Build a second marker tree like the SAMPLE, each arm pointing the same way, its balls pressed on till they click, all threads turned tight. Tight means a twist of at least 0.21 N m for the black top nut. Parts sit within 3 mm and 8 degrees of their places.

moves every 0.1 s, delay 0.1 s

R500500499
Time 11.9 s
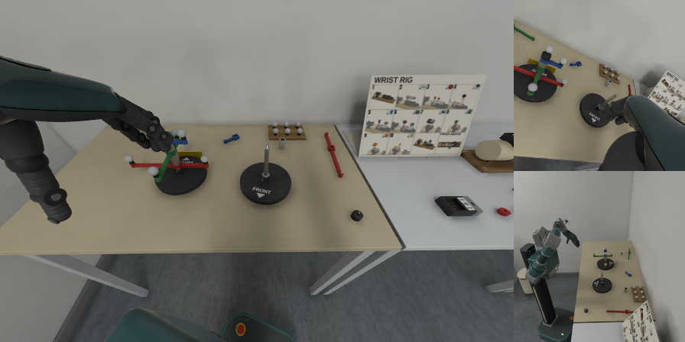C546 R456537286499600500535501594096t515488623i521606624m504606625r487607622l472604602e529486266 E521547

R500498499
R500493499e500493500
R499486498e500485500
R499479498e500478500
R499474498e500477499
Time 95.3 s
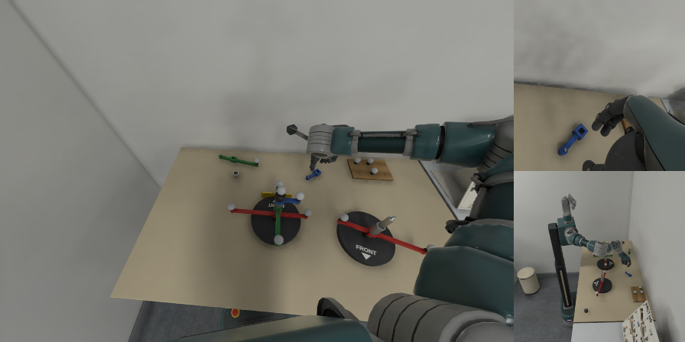C552 R559628358500600500567501575040t515519624i524574626m506574625r490541566l478540559e603548293 E492552

R558494524500503499500
R557496525e508500488
R557499526501502500500e504500494
R558500527501503500500
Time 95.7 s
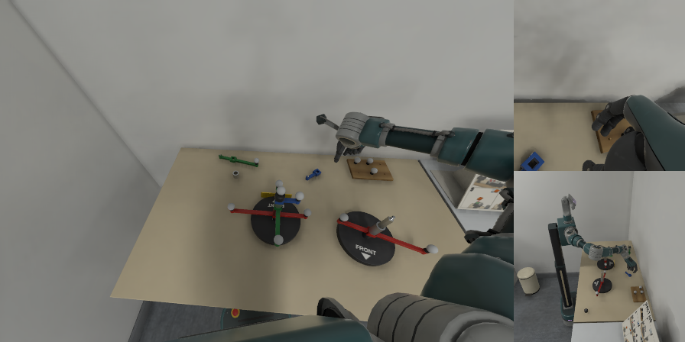C552 R582626367500600499569501572040t515519624i524574626m506574625r490541566l478540559e609549285 E492552

R554503524
R547507522501502499500
R536511517
R523514511
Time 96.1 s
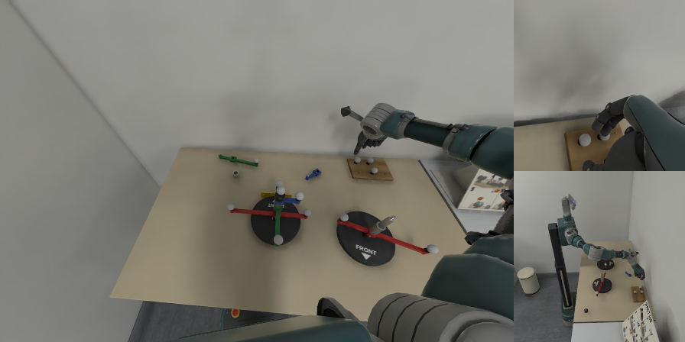C552 R605628377500600499571501570040t515519624i524574626m506574625r490541566l478540559e609550285 E492552

R511511505
R503505501
hold
hold
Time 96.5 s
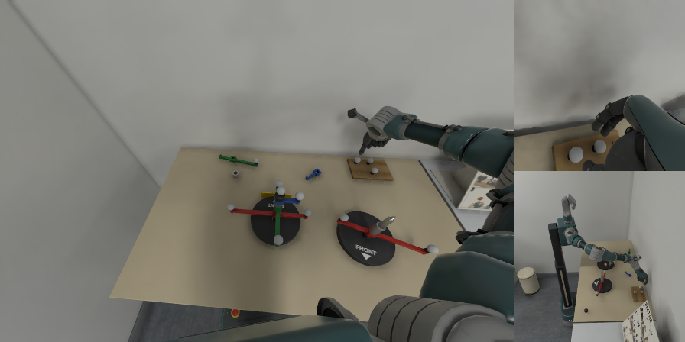C552 R612632381500600500572500570040t515519624i524574626m506574625r490541566l478540559e607552287 E492552

hold
R499507498e496500506
R499515498
R499522497
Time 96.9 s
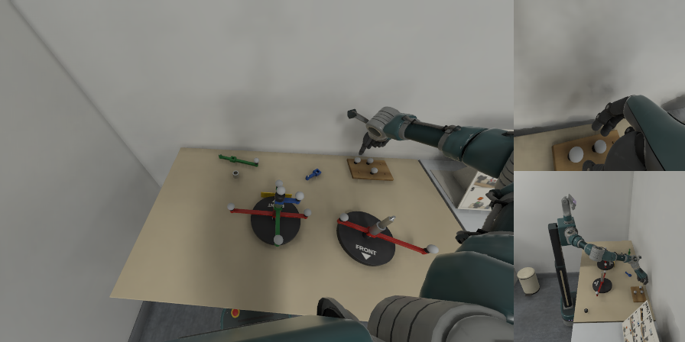C552 R612633381501600500572500570040t515519624i524574626m506574625r490541566l478540559e607552288 E492552

R498525497500500501500
R498524497
R498520498
R498515498
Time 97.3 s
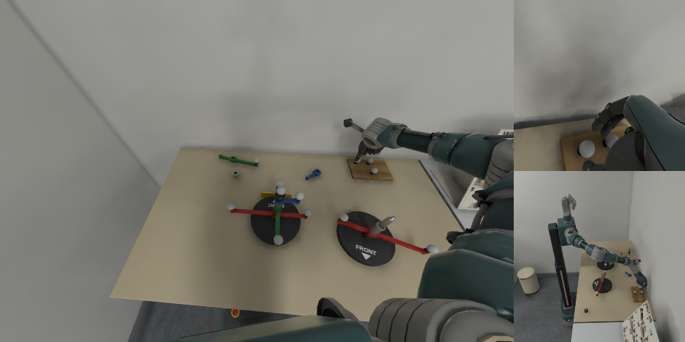C552 R611643380500600500572501570040t515519624i524574626m506574625r490541566l478540559e605555290 E492552

R498510498e498512502
R499504499e499510501
Re499504501
hold
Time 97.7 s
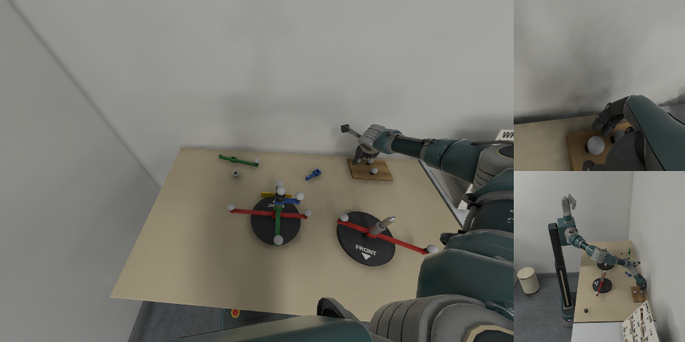C552 R611648380500600500572500569040t515519624i524574626m506574625r490541566l478540559e605558291 E492552

hold
hold
R499499498t500504501i500494500m500496501
hold
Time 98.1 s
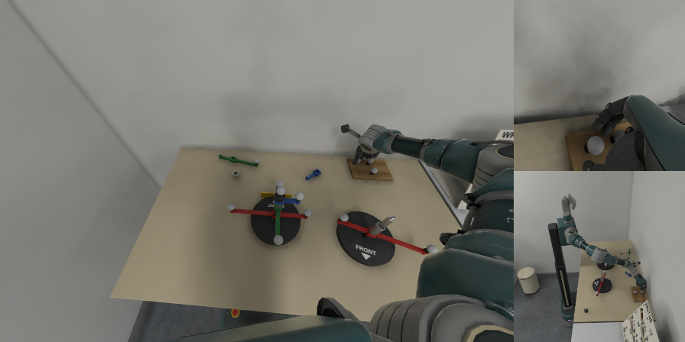C552 R611648380500600500572500570040t515519624i524574626m506574625r490541566l478540559e605558291 E492552

Rt500505500i500494500m500495500
Rt500506500i500494500m500494500
Rt500505500i500494500m500494500
Rt500505500i500494500m500494500
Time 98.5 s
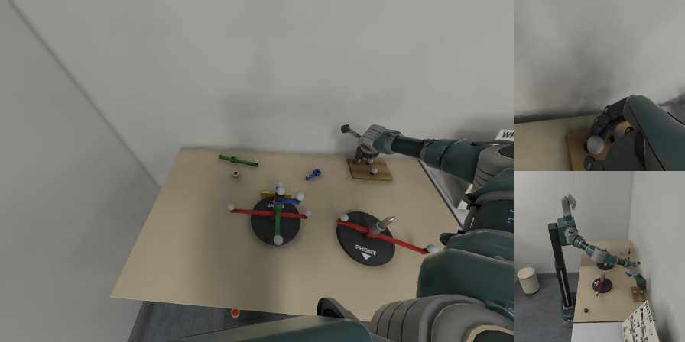C552 R611648380500600500572500570026t515525625i524565626m506567626r490541566l478540559e605558291 E492552

Rt500505500i499494500m500494500
Rt500505500i499498500m500494500
Rt501510497i499495498m500495498r500500499
Rt502521493i498490496m500491495r500500497l501500498
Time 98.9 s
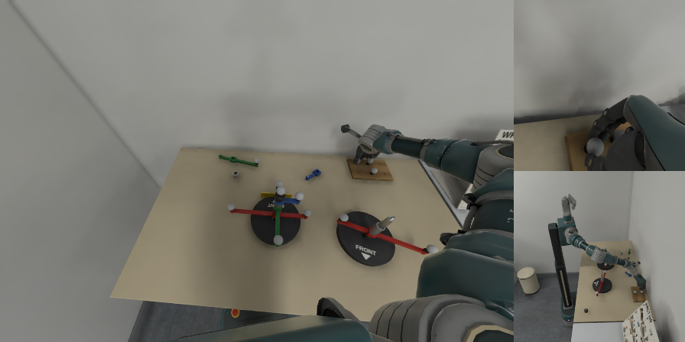C552 R611648380500600500572500570019t515528625i524561626m506563627r490541566l478540559e605558291 E492552

Rt503529488i498486494m499487492
R499499499t503528489r500500497l501500497
Rt503528489i497485495m499486494r500500497
Rl500500498
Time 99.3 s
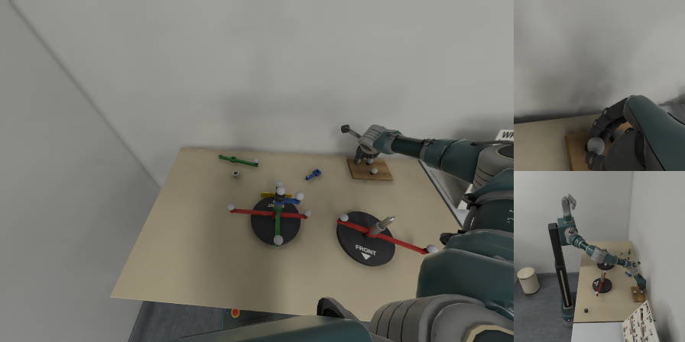C552 R611648380500600500572500570016t515530624i524560625m506562625r490541563l479540556e605558291 E492552

Ri497485495r500500497l500500498
hold
Rr500500497l500501498
R498498497
R491496492500499500500r500501498l500501498
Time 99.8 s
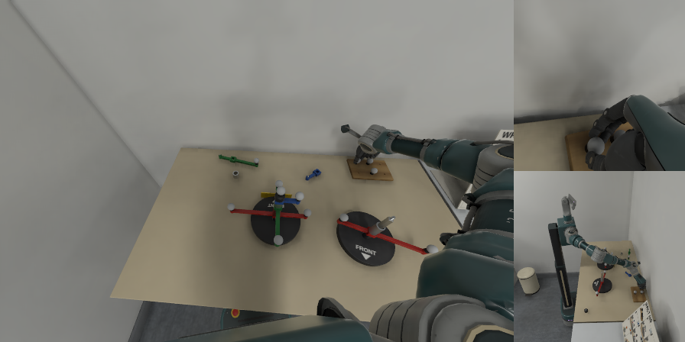C552 R611648380500600500572500570016t515530624i524560626m506563625r490540559l479540554e605558291 E492552

R483493485500498500500
R473489477500497500500
R466486471500496500500t502527489r499501499l500501499
R460483467500494500500
